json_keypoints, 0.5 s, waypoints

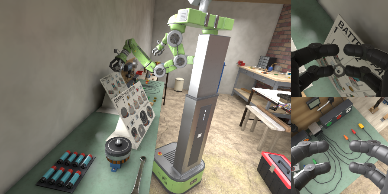R 665 -81 399, 61 11 -78, 19 -98 1, 27, tips 18 -21 131, 18 21 130, -18 21 131, -18 -22 131. L 275 599 320, -11 62 -77, 99 17 0, 5, tips 19 12 129, 18 -8 127, -18 -16 130, -18 15 130. Base. Camera -800 1028 564, 77 -53 -36, -54 -84 8
{"right": {"points": [591.4, -94.4, 493.1, 660.5, -57.7, 399.2, 669.5, -103.4, 399.5], "thumb": [18.4, -21.5, 130.7], "index": [18.4, 21.2, 130.3], "middle": [-18.4, 21.5, 130.5], "ring": [-18.4, -21.7, 130.9]}, "left": {"points": [288.0, 523.7, 413.4, 287.4, 600.6, 320.5, 262.8, 596.4, 320.4], "thumb": [18.7, 12.5, 128.7], "index": [18.4, -8.5, 127.5], "middle": [-18.4, -15.7, 129.6], "ring": [-18.4, 15.5, 130.2]}, "base": [0.0, 0.0, 0.000]}

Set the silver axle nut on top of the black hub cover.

{"right": {"points": [591.5, -94.1, 493.1, 660.6, -57.5, 399.1, 669.5, -103.3, 399.5], "index": [18.4, 21.3, 130.2], "middle": [-18.4, 21.0, 130.0], "ring": [-18.4, -21.4, 131.1]}, "left": {"points": [139.2, 633.8, 428.6, 115.2, 707.8, 336.3, 92.9, 696.3, 336.4], "index": [18.4, -8.4, 127.5], "middle": [-18.4, -11.0, 127.6], "ring": [-18.4, 9.2, 127.9]}}
